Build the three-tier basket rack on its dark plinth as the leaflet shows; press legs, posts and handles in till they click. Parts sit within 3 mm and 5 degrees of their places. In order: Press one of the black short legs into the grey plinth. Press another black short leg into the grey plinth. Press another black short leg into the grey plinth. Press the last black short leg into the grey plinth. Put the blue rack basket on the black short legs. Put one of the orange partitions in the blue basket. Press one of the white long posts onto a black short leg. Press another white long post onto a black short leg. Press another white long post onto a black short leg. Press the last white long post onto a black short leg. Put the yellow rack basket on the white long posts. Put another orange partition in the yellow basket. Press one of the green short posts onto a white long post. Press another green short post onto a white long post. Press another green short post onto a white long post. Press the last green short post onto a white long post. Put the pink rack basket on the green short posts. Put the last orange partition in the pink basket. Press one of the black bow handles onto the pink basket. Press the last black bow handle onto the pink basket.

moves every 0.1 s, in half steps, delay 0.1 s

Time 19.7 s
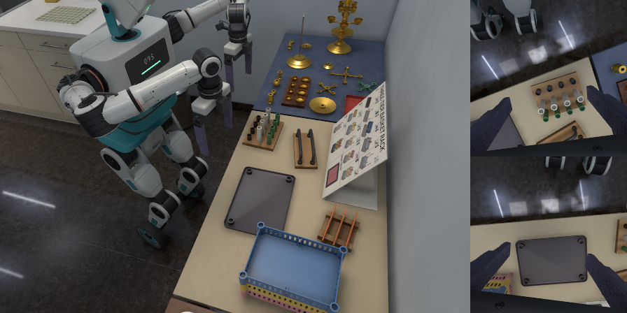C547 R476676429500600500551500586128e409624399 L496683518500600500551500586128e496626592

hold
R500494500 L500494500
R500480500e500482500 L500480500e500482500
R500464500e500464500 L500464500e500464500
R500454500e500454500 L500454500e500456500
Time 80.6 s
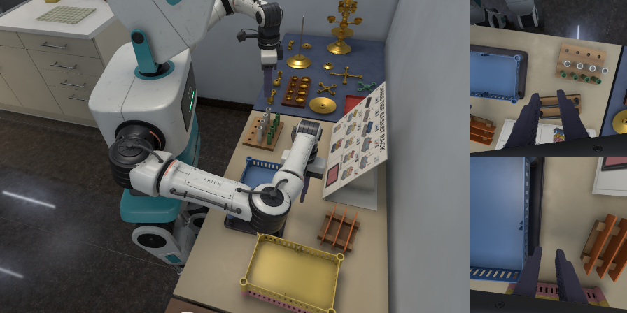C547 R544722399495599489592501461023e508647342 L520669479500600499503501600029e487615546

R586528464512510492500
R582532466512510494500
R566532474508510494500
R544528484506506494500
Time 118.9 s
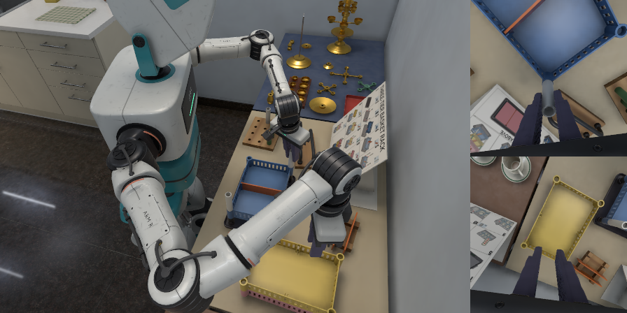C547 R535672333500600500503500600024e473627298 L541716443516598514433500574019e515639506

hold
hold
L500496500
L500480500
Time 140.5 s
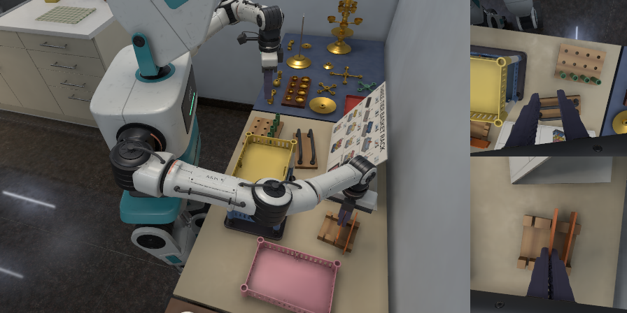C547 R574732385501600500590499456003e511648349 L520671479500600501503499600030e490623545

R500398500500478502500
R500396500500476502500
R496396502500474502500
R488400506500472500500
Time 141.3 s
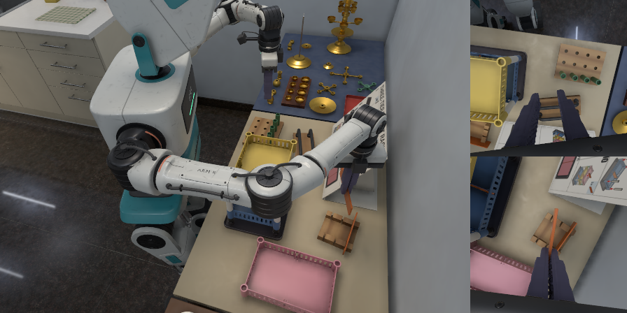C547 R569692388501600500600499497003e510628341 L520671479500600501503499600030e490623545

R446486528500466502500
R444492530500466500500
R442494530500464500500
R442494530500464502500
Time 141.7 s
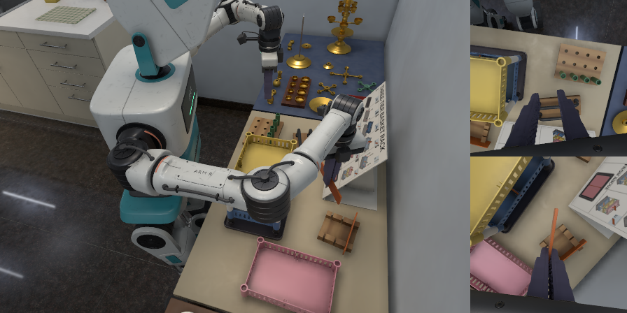C547 R555689395501600500596499527003e508625336 L520671479500600501503499600030e490623545

R444492530500464502500
R444492530500464502500
R444492530500464502500
R442494530500466502500
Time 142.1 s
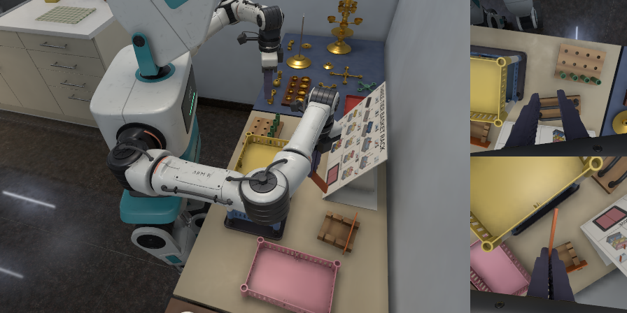C547 R544688401500600500587500549003e507624335 L520671479500600501503499600030e490623545

R442494530500466500500
R444492530500464500500
R444492530500464502500
R442494530500464502500
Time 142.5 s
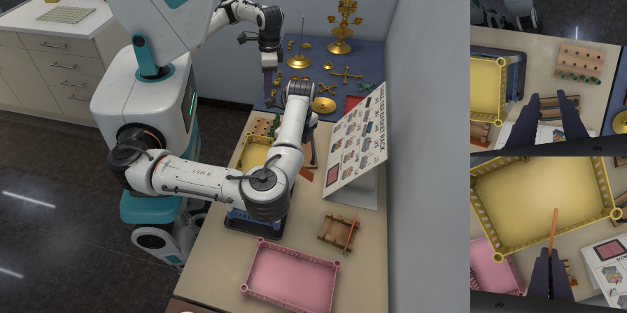C547 R532686408501600500570499571003e507623336 L520671479500600501503499600030e490623545

R442494530500464502500
R444492530500464500500
R446494530500466500500
R448498528500466502500
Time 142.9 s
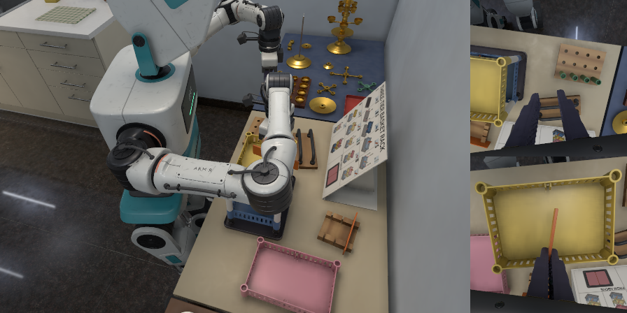C547 R520685415501600500548500588003e509622340 L520671479500600501503499600030e490623545

R460506520500472502500
R472512514500480500500
R486508508500490500500e502500508
Re500496502
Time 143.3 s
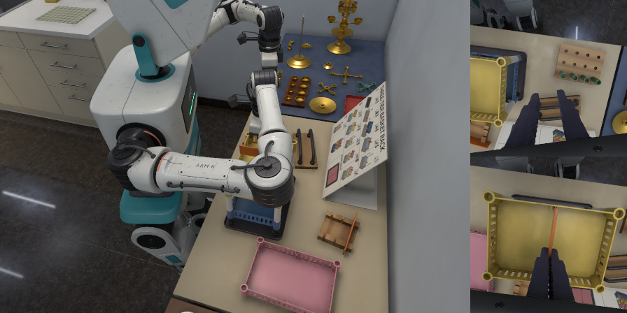C547 R512686419500600500531500595003e510623344 L520671479500600501503499600030e490623545

R500500500
hold
R500502500
R500514500500498502500
R502528500
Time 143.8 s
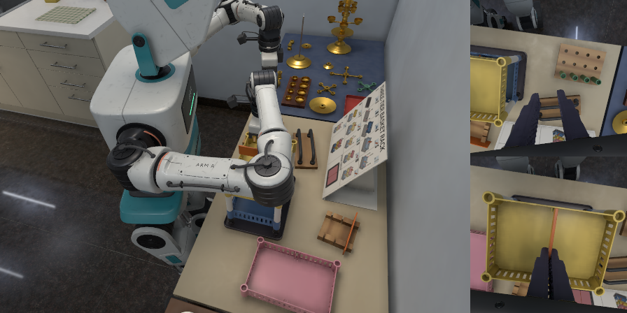C547 R512687419500600500531500595003e510623344 L520671479500600501503499600030e490623545

R502528498502498500500
R500524500
R500526500
R500530500
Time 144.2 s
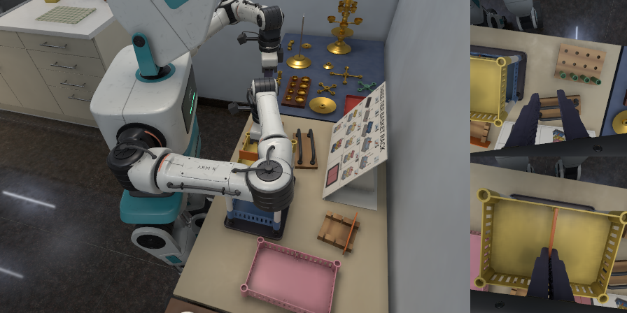C547 R512692419499600501529499596003e510626343 L520671478500600501503499600030e490623545

R500534500
R500534500
R500528500
R500522500
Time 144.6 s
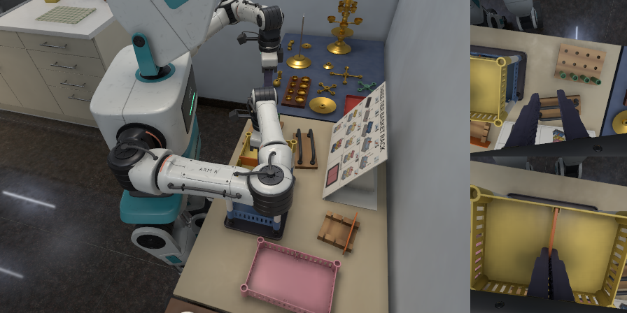C547 R512700419499600501530499595003e511630343 L520671479500600501503499600030e490623545

hold
hold
hold
R500502500500500500521 L504522508500502496500
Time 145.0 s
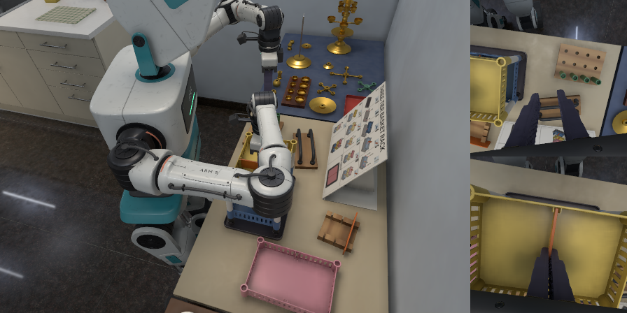C547 R512702419500600501530499596003e511631343 L520671479500600501503499600030e490623545

R500500500 L508546516498504492500
R500484500 L508570522498504490500
R500464498 L510586524500502490500
R502454496 L510592524500502490500
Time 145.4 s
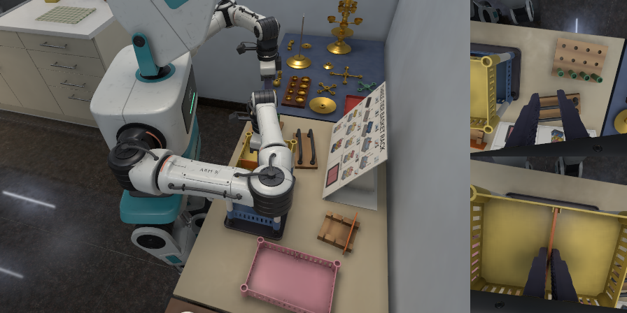C547 R512699419500600501530499595019e511631343 L521683482506600500505500600030e486627549

R504454490 L510594522500504488500
R512454470498496500500 L510594522500504488500
R520452444498492500500 L510592522498504490500
R526454426500492500500 L508592522498504490500e470520514
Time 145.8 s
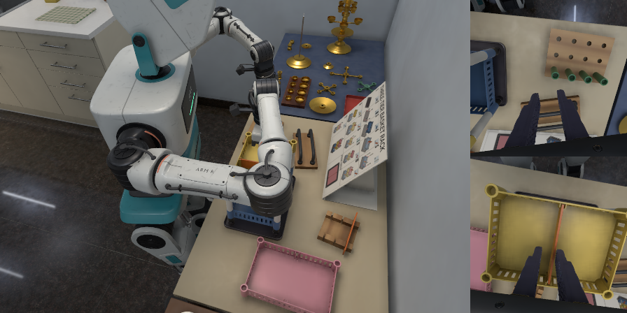C547 R514688412500600500527500596024e508624337 L524707488514599499508500600030e478638554

R530456420500492500500e466480432 L508588522500502490500
R532458418500490500500e462482434 L506572516500502490500
R532458418500490500500 L504554510
R530458416498490500500 L502528504
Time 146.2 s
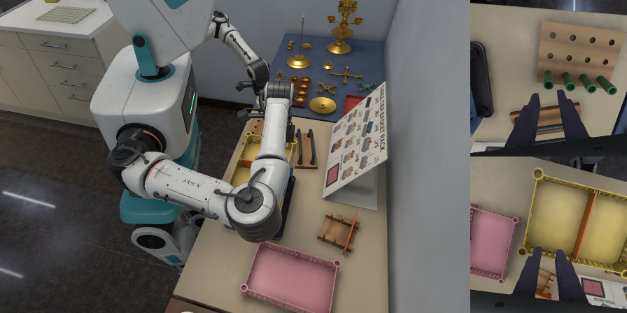C547 R520679396500600501521499598024e502622325 L525722491520598498510500600030e474640556

R532458416498490500500 L502508500500500498500
R532460416498492500500 L500500500
R532460416498492500500
R530458416498490500500e464486466
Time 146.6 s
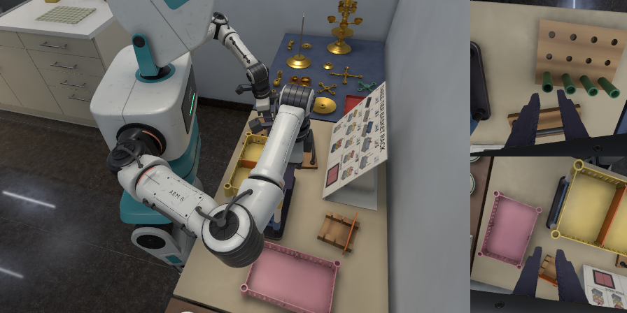C547 R526670378500600501514499599024e493621314 L526724491521598498510500600030e474642556

R530458416498490500500e462474470
R530460418498492500500e466474476
R530462422498492500500e468474480
R526468434498492498500e474476486
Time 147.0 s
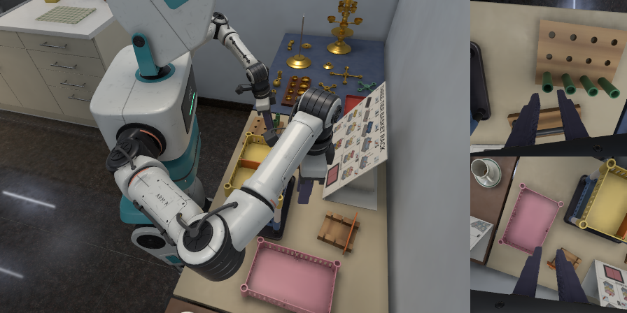C547 R533661359499600501507500600024e485617307 L525724491521598498510500600030e474641556

R518474452500494498500e486490492
R510486474
hold
R500500500498500500500
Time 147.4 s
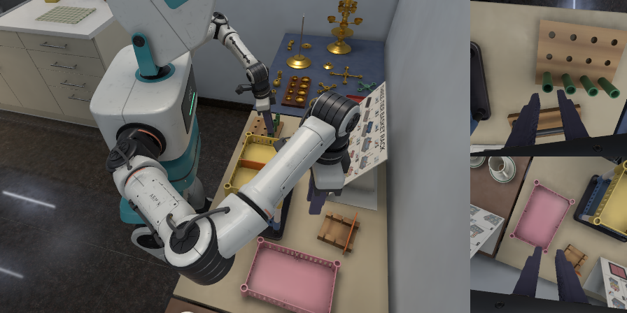C547 R536656350500600501503499600024e481614305 L525724491521598498510500600030e474641556

hold
L500504500
L500524500
L500546500500502502500
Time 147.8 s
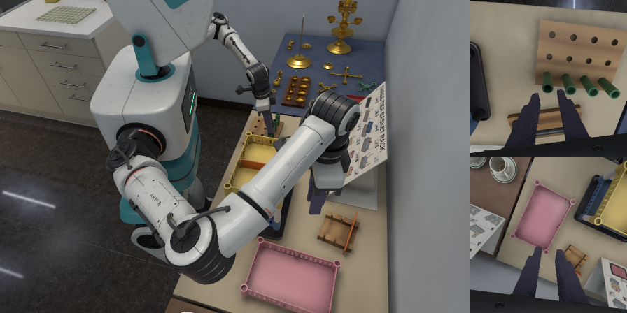C547 R536656351500600500503500600024e481614305 L526725491521598498510500600030e474642556

L500556500
L500556500
L498546500
L500532500
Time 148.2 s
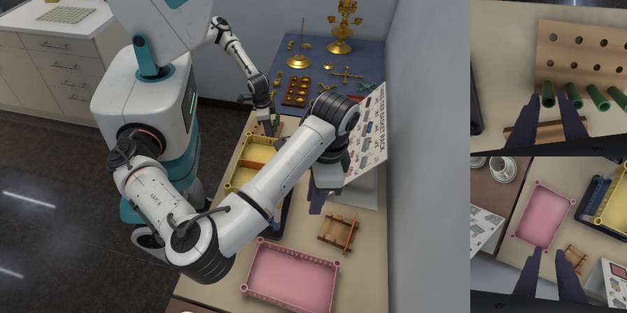C547 R536656351500600500503500600024e481614305 L525737491520598498511500599030e476646554

L500516500
hold
hold
L502500500500500498470
hold
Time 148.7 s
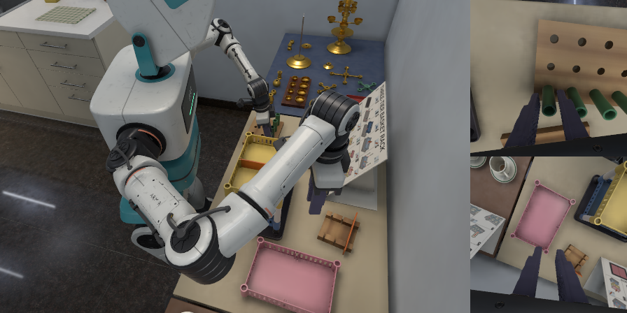C547 R536656351500600500503500600024e481614305 L525740491520598498511500599030e476647554

hold
hold
hold
hold
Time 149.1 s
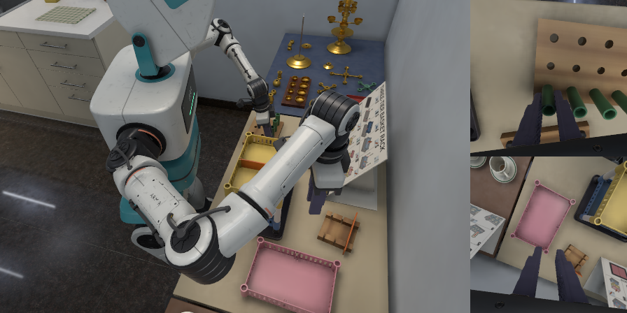C547 R536656351500600500503500600024e481614305 L526740491521598498511500599020e476648554

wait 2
L500480500
L502460498
L510450484500502500500
L522452466500504502500
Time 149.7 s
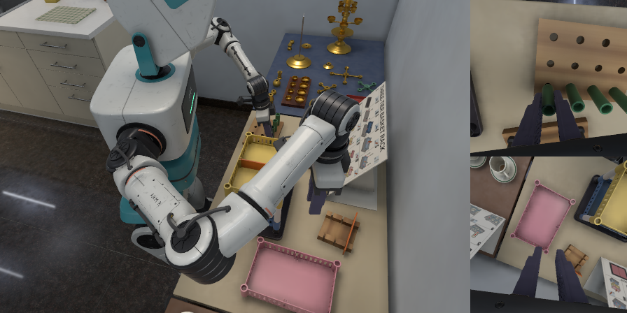C547 R536656351500600500503500600024e481614305 L526736491521598498511500599019e476646554

L538454446500508502500
L550456430500510500500
L554458422500510500500e576492446
L556460420500508500500
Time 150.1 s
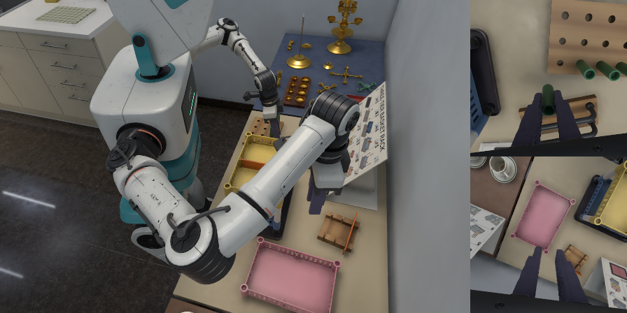C547 R536656351500600500503500600024e481614305 L533725480520598497516500599019e486645548

L556460420500508498500
L554460420500510498500
L554460420498510498500
L554460420498510498500
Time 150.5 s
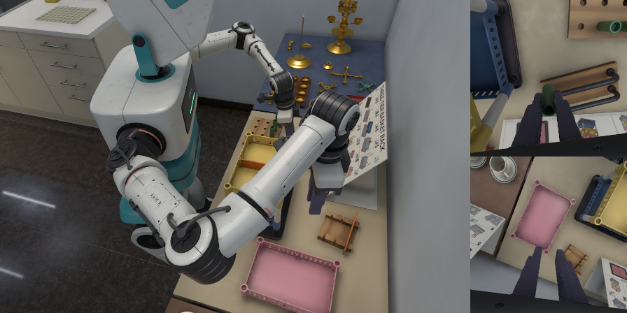C547 R536656351500600500503500600024e481614305 L545716462520598496523499597019e501643534

L552460418500510498500e548482424
L544458416500510500500e544476420
L526456412500510500500e536474424
L506454410500512498500
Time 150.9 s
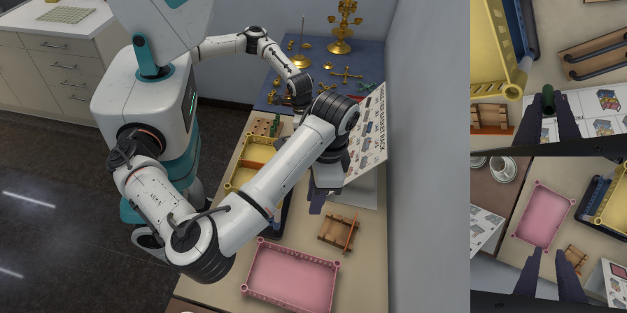C547 R536656351500600500503500600024e481614305 L555708444519598494530500595019e511640516

L484456410500512498500
L466456414498510500500
L452458418498510500500
L446460420500510500500
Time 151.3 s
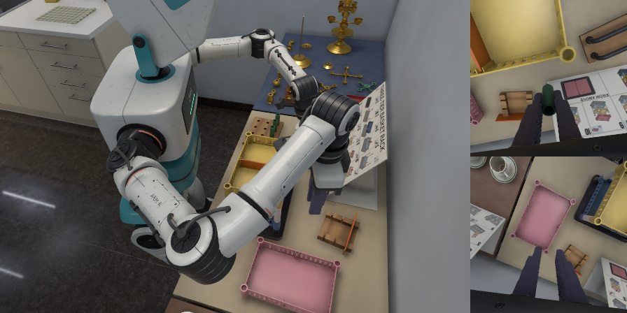C547 R536656351500600500503500600024e481614305 L553698424519598492538500592019e516635501

L444462420500510500500
L444460420498510500500
L444462422500510500500e500470436
L444462422500508500500
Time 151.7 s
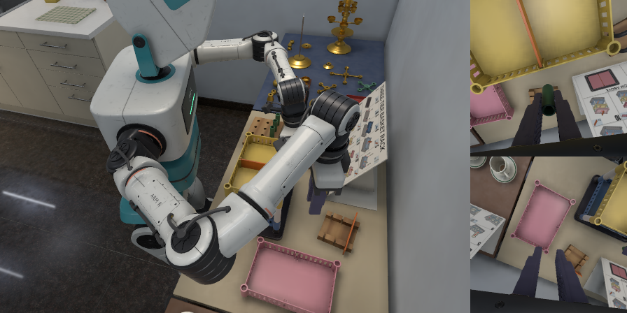C547 R536656351500600500503500600024e481614305 L538688405519598490546500589019e518629484

L444462420500508500500
L446466424498510500500
L456478438498510500500
L468492454
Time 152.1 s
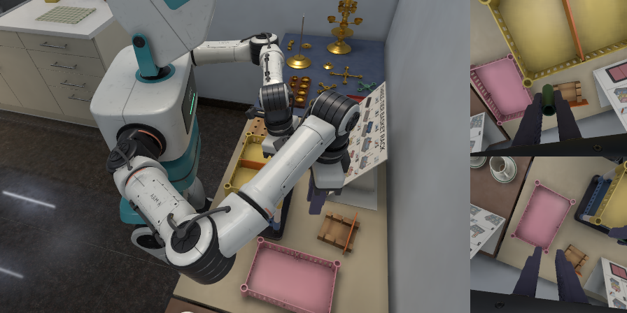C547 R536656351500600500503500600024e481614305 L527681390518598490551499586019e516625472

L484498474500504500500
L496500492500502500500
hold
hold
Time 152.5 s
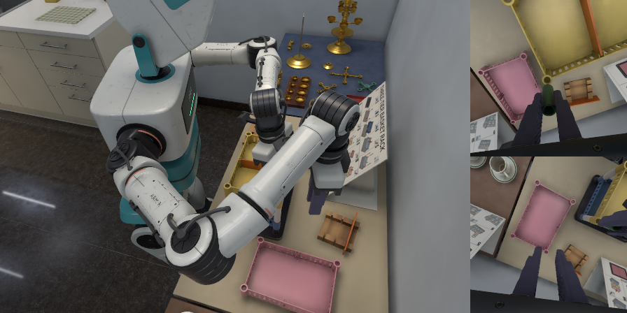C547 R536656351500600500503500600024e481614305 L523680384518598489554499584019e514624465

L500516500
L500530500
L500532500
L500524500
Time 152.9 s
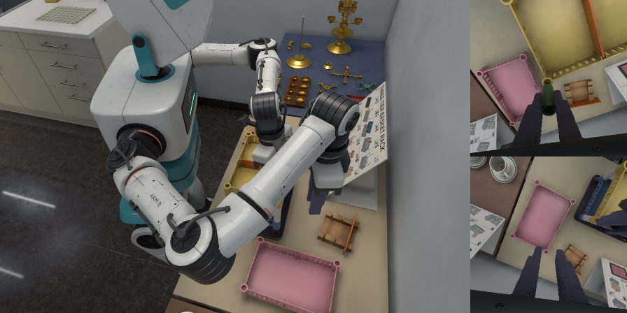C547 R536656351500600500503500600024e481614305 L523683384518598489554500584019e515626466

L500520500
L500520500
L498522500
L498522502
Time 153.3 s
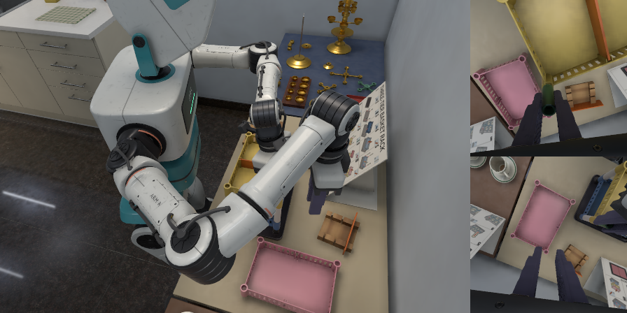C547 R536656351500600500503500600024e481614305 L523689384518598489554500584019e515630466

L498524502
L498532504
L498534502
hold
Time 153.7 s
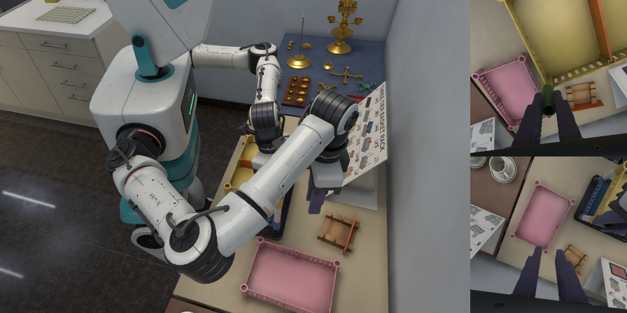C547 R535656351500600500503500600024e481614305 L523689384518598488554500584019e515630466

hold
L498518502
L500506500502500502510e500496502
L500502500e500496502
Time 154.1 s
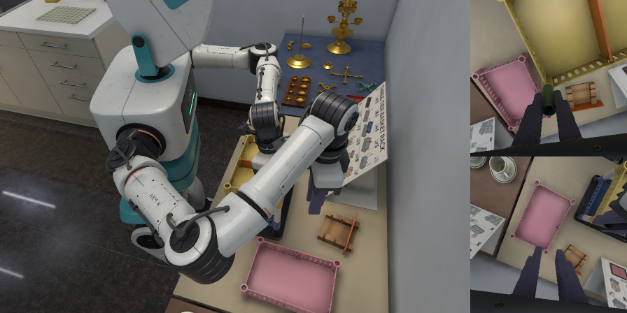C547 R535657351500600500503500600024e481614305 L523689384518598488554500584019e515630466

L500502500500500500500e500496502
hold
L500496500
L500476500
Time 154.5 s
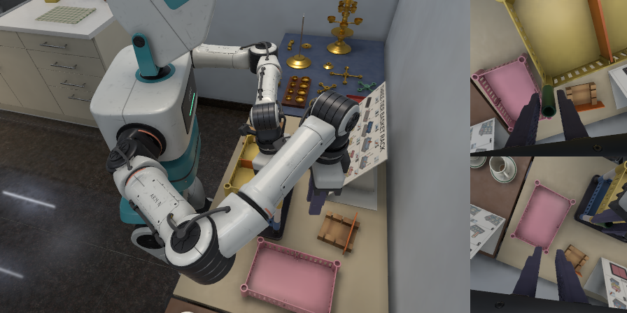C547 R536656351500600500503500600024e481614305 L523689384518598489554500584029e515629466

L500460500
L500452500
L498450500
L500440506500502500500
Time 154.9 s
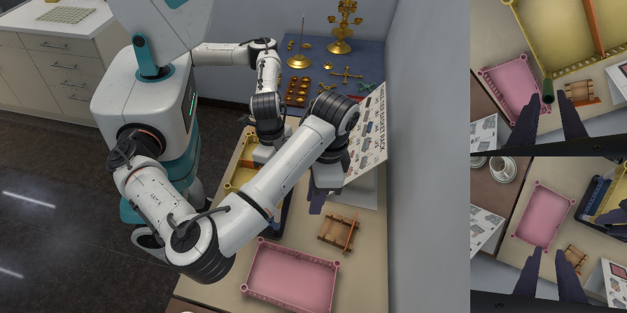C547 R536656351500600500503500600024e481614305 L523681384518598489554500584029e515626466

L502434516
L502448548500504500500
L502470580500508500500
L504500598500508500500e512504596
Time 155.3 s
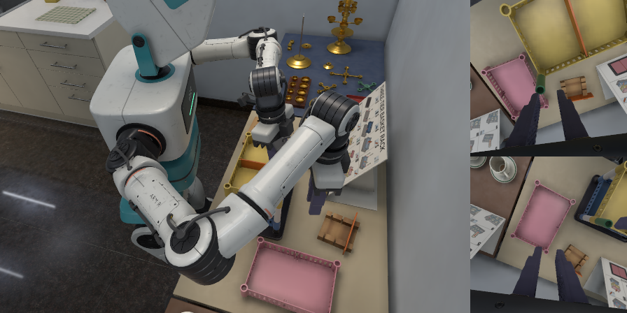C547 R536656350500600500503500600024e481614305 L523669391518598488556500583029e515620470

L504526600502508502500
L502540600502508502500
L504542600502506500500
L504540602502506500500
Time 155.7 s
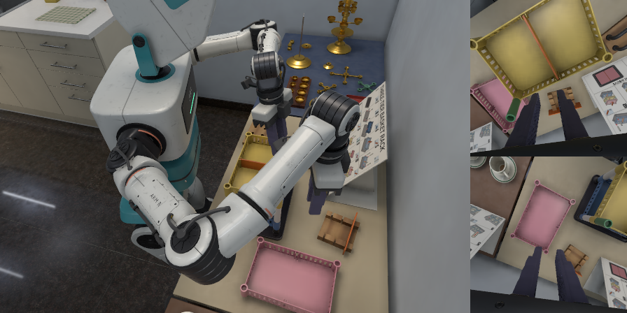C547 R536656351500600500503500600024e481614305 L524674413517598487561500579029e517624492

L502540600502508502500
L502540598502508502500
L504540600502506500500
L504540600500506500500e448524598
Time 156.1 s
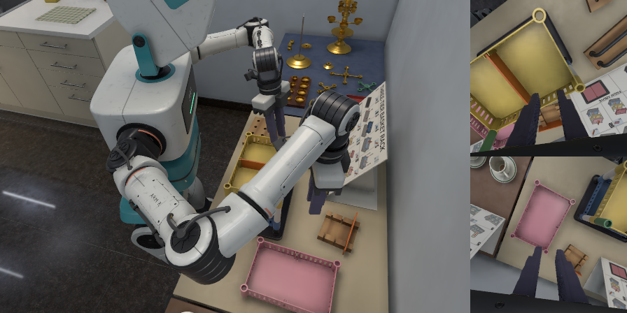C547 R536656351500600500503500600024e481614305 L526684438516598486566500575029e510633521

L504540598500506500500e440520594
L504538600502508502500e434518586
L502538600502508502500e428518578
L502540600502506500500e422512574
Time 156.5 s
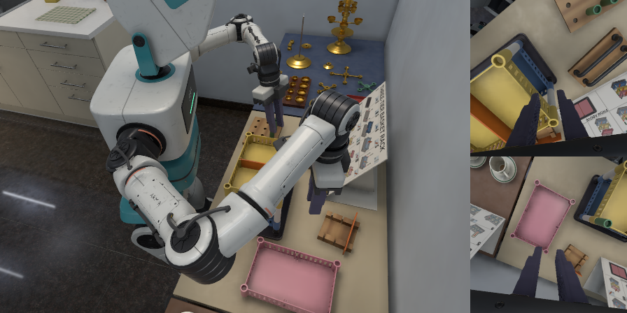C547 R536656351500600500503500600024e481613305 L527692460515598485570500572029e495638541

L504540600502506500500
L504538598500506500500
L504540598500508500500
L504544598502508500500
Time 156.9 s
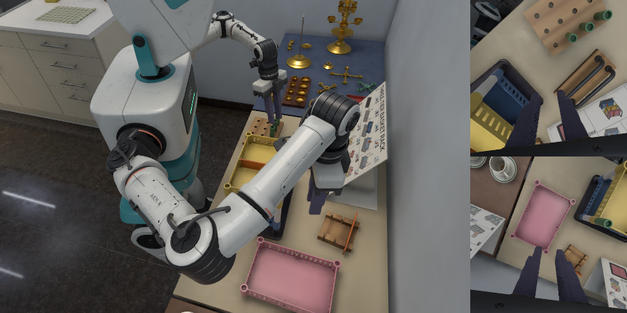C547 R536656351500600500503500600024e481614305 L528700479514598484573501569029e481639552

L504552592502506500500
L502566578500506500500
L502578560500506500500
L502574536502504500500
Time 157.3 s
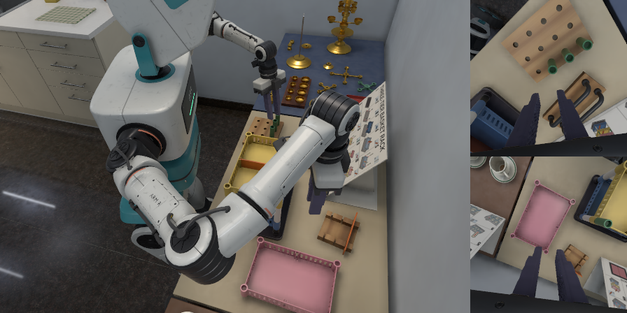C547 R536656351500600500503500600024e481614305 L529716499513598483577501564029e465640560

L502560516502502498500
L500534506
L500512502
hold
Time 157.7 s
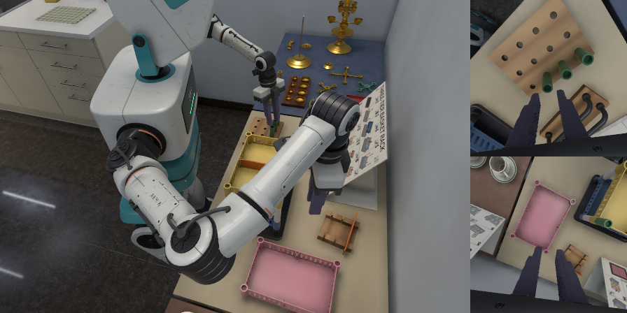C547 R536656351500600500503500600024e481614305 L529724501513598484577500563029e464642560

hold
hold
hold
L500522498
L498548498
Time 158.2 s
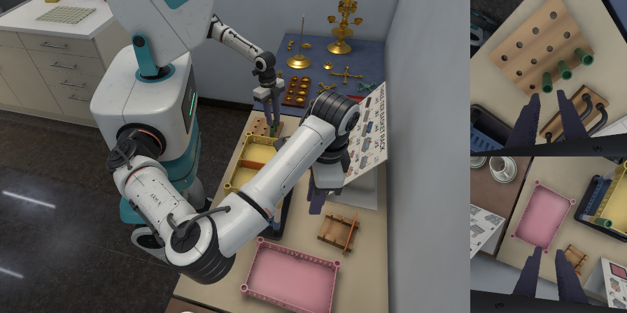C547 R536656351500600500503500600024e481614305 L529724501514598484577499563029e464642560

L498560498
L500556500500500500500
L500544500e512508494
L500532500
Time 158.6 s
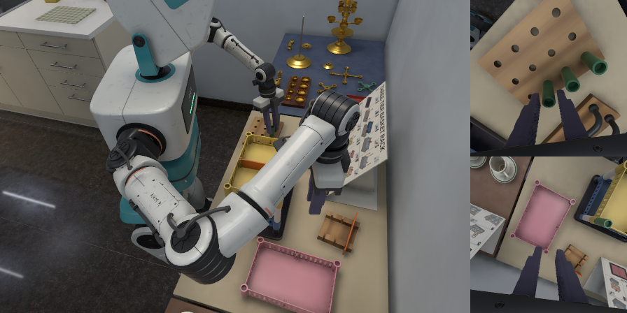C547 R536656351500600500503500600024e481614305 L529737501513598484578500563029e466646558

L502516500
hold
hold
L498498500500500500471
hold
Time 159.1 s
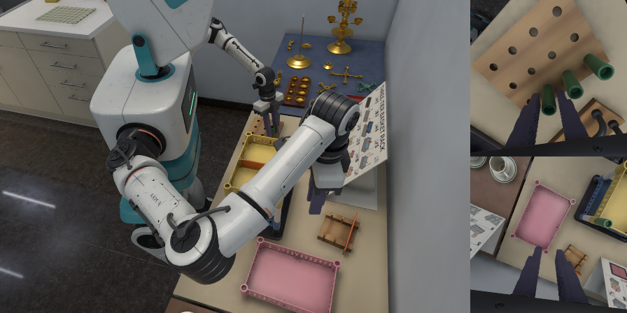C547 R536656351500600500503500600024e481614305 L529740501513598484577500563029e468646558

hold
hold
hold
hold
L500480500
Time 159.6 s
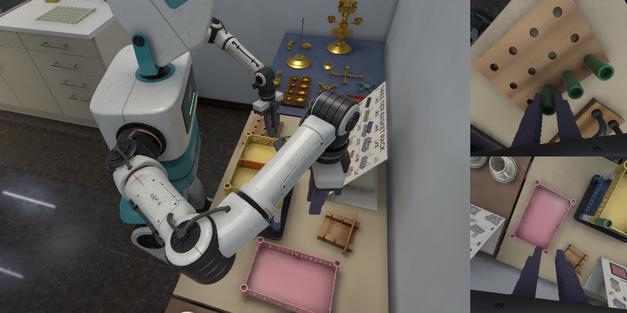C547 R536656351500600500503500600024e481614305 L529740501513598484577500563019e467646558

L500456500
L500438500500504500500
L500428500500508500500
L500414500500512502500
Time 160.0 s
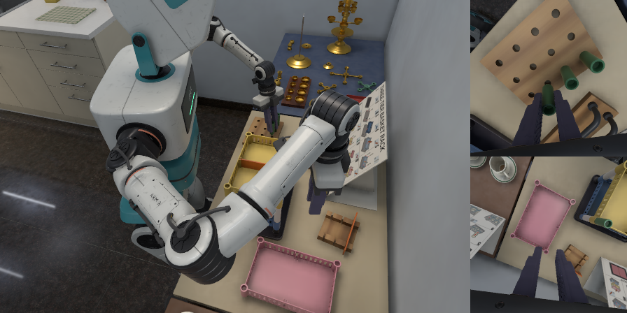C547 R536656351500600500503500600024e481614305 L529731501513598484578500562019e466644559

L500400500500514502500
L498392498500514500500
L498394496500514500500
L494398484500518502500
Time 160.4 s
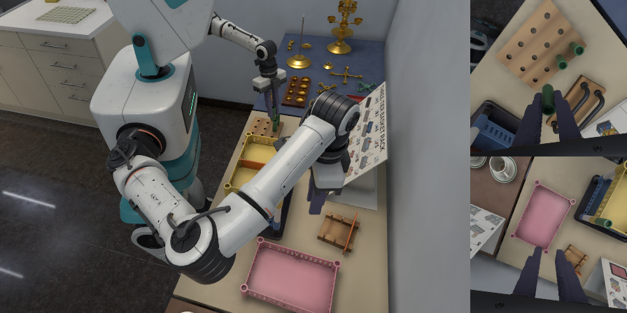C547 R536656351500600500503500600024e481614305 L528707501512598483584499554019e463638560

L488406468500524502500
L476426442500530500500e534486490
L466450420500534500500e546488484
L462472406500534502500e558496478
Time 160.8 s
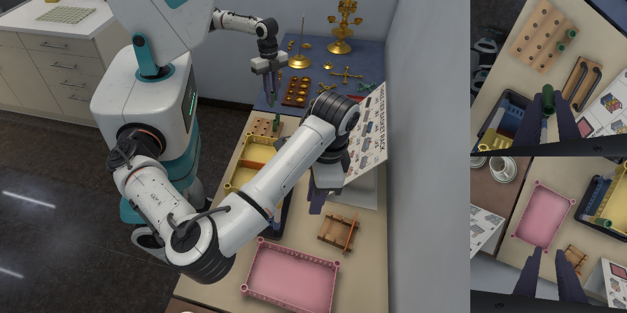C547 R536656351500600500503500600024e481614305 L525690493508598481592500539019e468635559

L462484400498534502500e566496470
L460490400498534500500e570498460
L458490400498536500500
L458490400498536500500
